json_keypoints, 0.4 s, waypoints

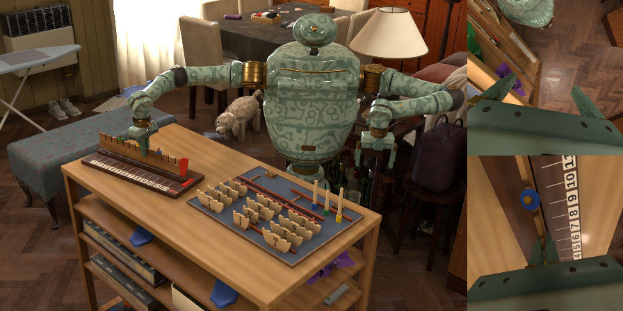R 363 -638 93, 0 0 -100, 88 -47 0, 6. L 371 234 95, 0 0 -100, 0 100 0, 110. Base. Camera 2096 -95 1016, -88 -10 -47, -11 99 -1
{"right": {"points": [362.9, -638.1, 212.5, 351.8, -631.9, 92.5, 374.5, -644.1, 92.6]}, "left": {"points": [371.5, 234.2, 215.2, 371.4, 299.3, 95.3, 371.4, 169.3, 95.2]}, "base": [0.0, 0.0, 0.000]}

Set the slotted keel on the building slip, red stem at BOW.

{"right": {"points": [365.7, -638.7, 193.5, 357.1, -633.9, 73.5, 374.8, -643.2, 73.5]}, "left": {"points": [371.6, 234.6, 215.1, 371.5, 299.6, 95.1, 371.5, 169.6, 95.1]}, "base": [0.0, -0.1, 0.000]}
